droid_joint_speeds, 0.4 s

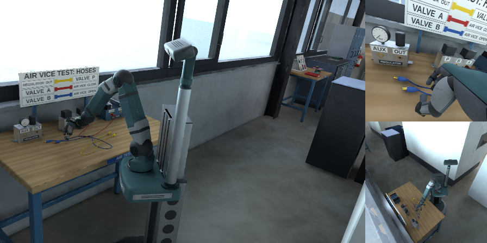R joints 49 20 125 -11 40, 442 -383 38, 46 7 -89, 19 -98 2, 16, tips 17 25 106, 17 69 108, 7 43 74. Torso joints 544. Base. Camera 319 1305 861, -30 -88 -36, -95 27 15

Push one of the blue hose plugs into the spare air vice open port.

[-0.02, 0.01, 0.02, -0.03, 0.06, 0.83, 0.000, 0.000, 0.000, 0.000, 0.000, 0.000, 0.000, 0.000, 0.000, 0.000, 0.000, 0.000, 0.000]
